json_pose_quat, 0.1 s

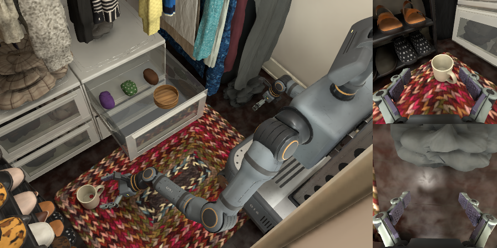R 388 -260 56, 25 4 -97, 5 -100 -3, 106. L 416 651 157, 45 78 -45, 85 -52 -6, 106. Camera -84 706 1378, 39 -37 -85, -61 -79 6
{"right": {"position": [0.388, -0.260, 0.056], "rotation": [0.017, -0.991, -0.025, -0.129], "gripper": 0.106}, "left": {"position": [0.416, 0.651, 0.157], "rotation": [0.279, -0.750, -0.401, -0.447], "gripper": 0.106}}

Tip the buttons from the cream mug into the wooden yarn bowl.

{"right": {"position": [0.388, -0.260, 0.055]}, "left": {"position": [0.418, 0.651, 0.154], "rotation": [0.277, -0.750, -0.404, -0.445]}}
